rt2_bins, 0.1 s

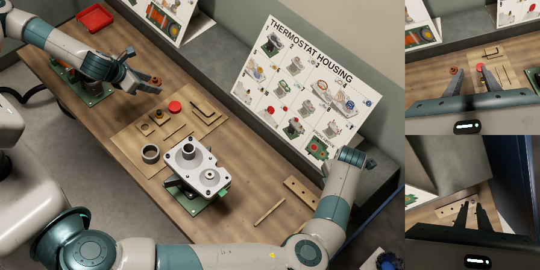R 718 -421 905, 0 0 -100, -53 -85 0, 24. L 606 229 990, 62 -10 -78, -16 -99 1, 54. Base. Camera 32 -588 2234, 38 38 -84, 71 -70 0

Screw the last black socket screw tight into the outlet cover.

0 128 128 122 128 128 128 208 128 128 128 128 128 128 148 128 128 128
